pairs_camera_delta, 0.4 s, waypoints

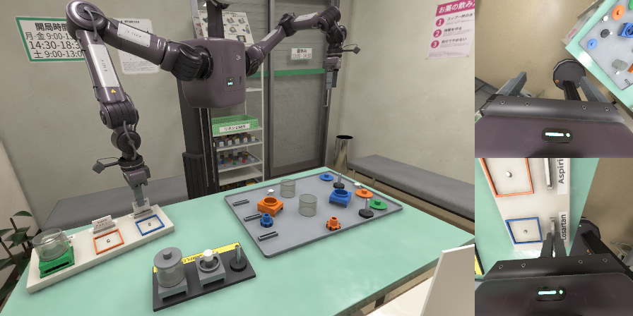R -316 142 741, 5 94 35, -60 -25 76, 4. L 436 -334 1054, 5 94 35, -53 32 -79, 110. Base. Camera 452, -5 -94 -35

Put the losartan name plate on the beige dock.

R: position x=+0 y=+2 z=+1 grip=-4 | L: position x=+0 y=+0 z=+0 rotation rx=-0.1 ry=+0.0 rz=+0.0 | base forward=+0 left=+0 turn_left=+0.0
